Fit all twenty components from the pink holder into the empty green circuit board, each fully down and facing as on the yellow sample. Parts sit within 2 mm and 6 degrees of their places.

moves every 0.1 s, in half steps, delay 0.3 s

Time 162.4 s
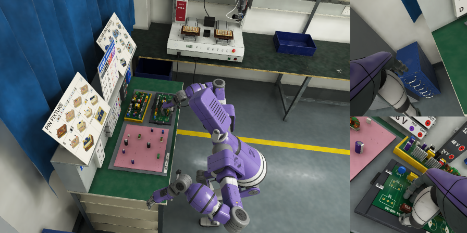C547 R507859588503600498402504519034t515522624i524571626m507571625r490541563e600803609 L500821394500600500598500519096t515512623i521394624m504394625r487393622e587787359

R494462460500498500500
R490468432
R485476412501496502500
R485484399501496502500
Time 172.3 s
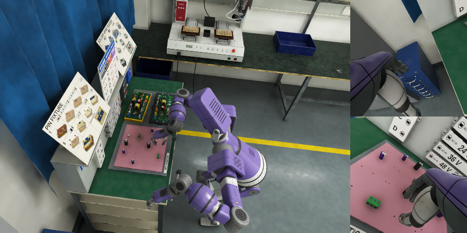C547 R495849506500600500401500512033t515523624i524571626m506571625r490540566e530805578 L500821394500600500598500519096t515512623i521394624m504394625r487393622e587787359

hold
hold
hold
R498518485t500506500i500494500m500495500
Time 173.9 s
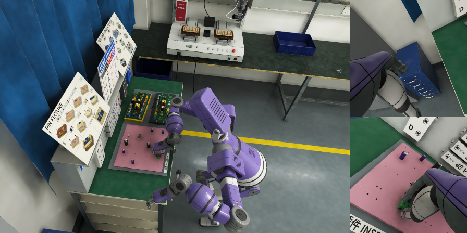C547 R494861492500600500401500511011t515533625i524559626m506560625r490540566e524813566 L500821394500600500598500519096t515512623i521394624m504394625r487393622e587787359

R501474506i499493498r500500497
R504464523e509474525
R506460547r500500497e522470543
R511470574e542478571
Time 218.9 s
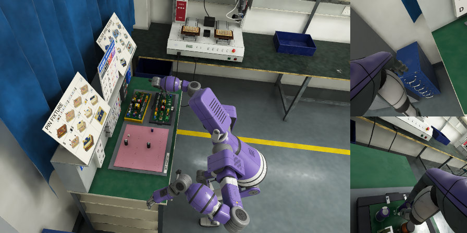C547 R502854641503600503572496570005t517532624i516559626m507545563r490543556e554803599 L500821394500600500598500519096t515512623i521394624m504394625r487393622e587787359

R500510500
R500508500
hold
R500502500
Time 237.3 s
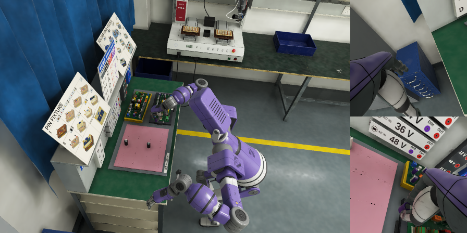C547 R487845565500600500407500537007t515530624i516558626m507544565r490541558e569801605 L500821394500600500598500519096t515512623i521394624m504394625r487393622e587787359

R541496603t501517495i503484494
R541496603i503483493
R543496606t502517495
R543500606e558510497
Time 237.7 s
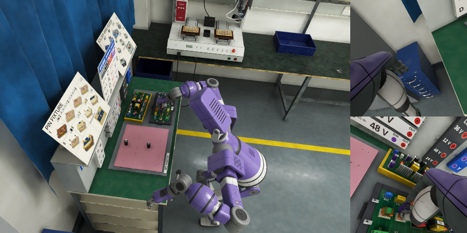C547 R496844588500600500407500537006t515530624i516558626m507545564r490543556e589802609 L500821394500600500598500519096t515512623i521394624m504394625r487393622e587787359

R541506603e548510496
R535522588e537508496
R528536571e528504496
R515544540e515504498
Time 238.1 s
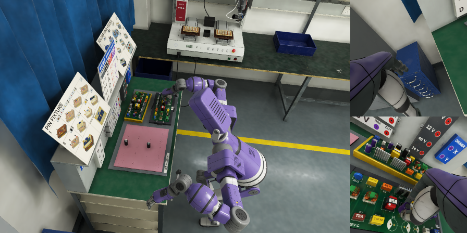C547 R505844611500600500407500537006t515530624i516558625m507545563r490543556e603804609 L500821394500600500598500519096t515512623i521394624m504394625r487393622e587787359

R507542517e507502501
R502526503t501515496i502486495e502502499
Rt501510497i502491497
R499500498t501508498i501493498
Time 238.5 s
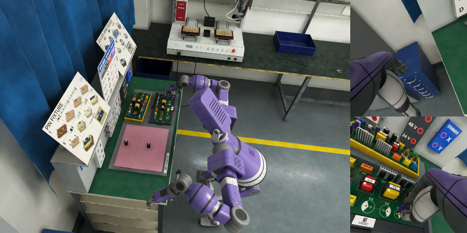C547 R511850625500600500407500537006t515530624i516558625m507545563r490543556e608805608 L500821394500600500598500519096t515512623i521394624m504394625r487393622e587787359

hold
Rr500500501
Ri501491497
hold
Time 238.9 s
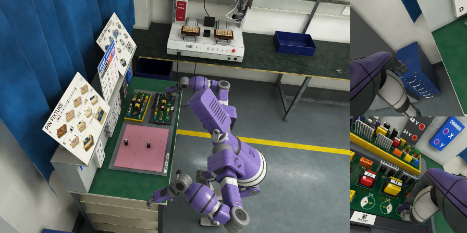C547 R512854626500600500407500537007t515530624i516558626m507545563r490543556e609805608 L500821394500600500598500519096t515512623i521394624m504394625r487393622e587787359

R499500498
hold
hold
hold
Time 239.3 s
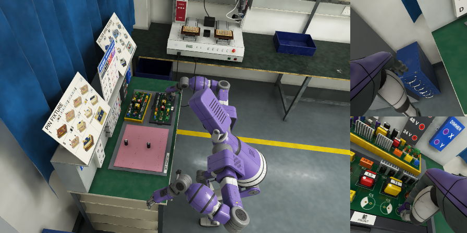C547 R511854626500600500407500537007t515530624i516558626m507545563r490543557e609805608 L500821394500600500598500519096t515512623i521394624m504394625r487393622e587787359

R498504501498496501500
R497508502497492499500
R499510503
R501508502
R500510500
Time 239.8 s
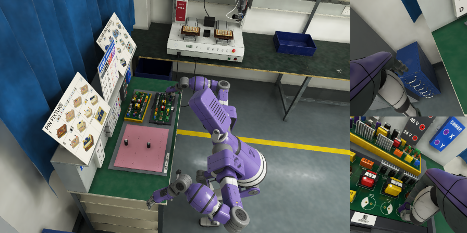C547 R511854626500600500407500536007t515530624i516558626m507545563r490543557e608805608 L500821394500600500598500519096t515512623i521394624m504394625r487393622e587787359

R500510500
hold
Rt501510498i502490497
R500508500t501512497i502489496
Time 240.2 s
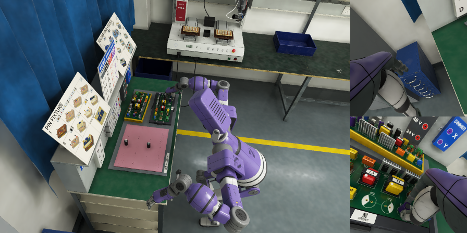C547 R511856626500600499406500533007t515530624i516558626m507545563r490543557e608805608 L500821394500600500598500519096t515512623i521394624m504394625r487393622e587787359

Rt501513496i502487495r500500499
Rt501516495i502484494
R502504499t502518495i503483494
R502502499
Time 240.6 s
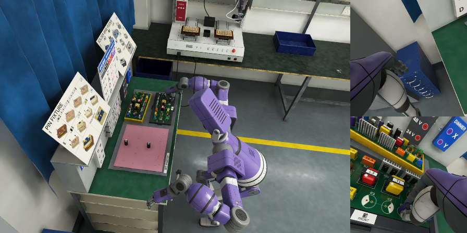C547 R511856626500600499406500533006t515530624i516558626m507545563r490543557e608805608 L500821394500600500598500519096t515512623i521394624m504394625r487393622e587787359

R501502502501500502500t502517495
R502502503
hold
hold
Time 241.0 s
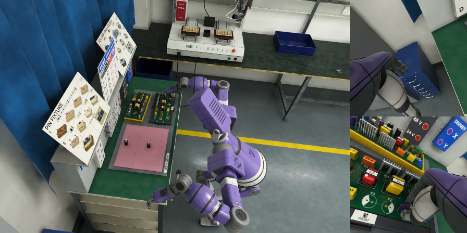C547 R511856626500600499406500533006t515531624i516558626m507545563r490543556e608805608 L500821394500600500598500519096t515512623i521394624m504394625r487393622e587787359

R501504502
R500506500
R500508500
R499506498t501511497i502487496
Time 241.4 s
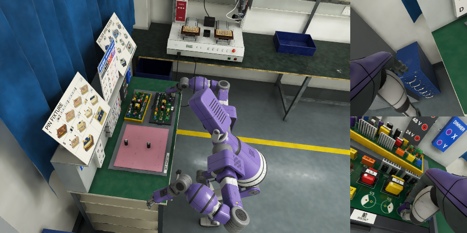C547 R511856626499600500406499533006t515531624i516558626m507545563r490543556e608805608 L500821394500600500598500519096t515512623i521394624m504394625r487393622e587787359

Rt501507498i501492497
Rt501508498i501491497
Rt501510497i501489496
Rt501508498i501492498
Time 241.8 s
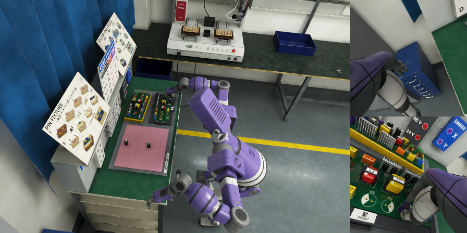C547 R511857626499600500406499533006t515531624i516558626m507545563r490543556e608805608 L500821394500600500598500519096t515512623i521394624m504394625r487393622e587787359

Rt501507498i501493498
Rt500502499i500498499
Rt500499500i500500499
Rt500499500i500501500
Rt500498500i500502500
Rt500498500i499502500
Rt500496500i499504500
Rt500498500i499505500m500500502r500499502
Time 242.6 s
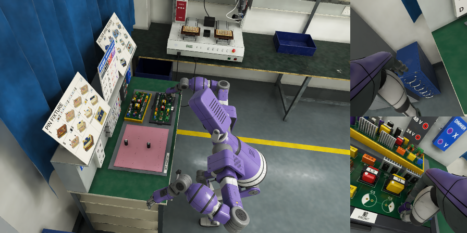C547 R511857626499600500406500533009t515529624i516560626m507545563r490543556e608805608 L500821394500600500598500519096t515512623i521394624m504394625r487393622e587787359

Rt501501500i500504500m500498506r500498506
Rt500502500m500499504r500497507
R500498500m499499506r500498506
R500488500m499500505r500500504
R501476502m500500505r500500503
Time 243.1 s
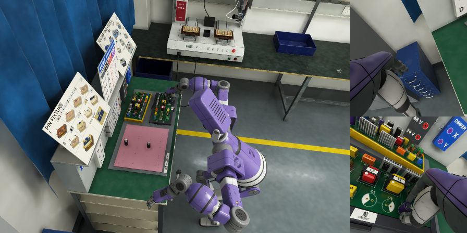C547 R511857626499600500406500533014t515526624i515565626m507544565r490542558e608805608 L500821394500600500598500519096t515512623i521394624m504394625r487393622e587787359

R500466500
R500464500m500500502r500500501
R500476500
hold
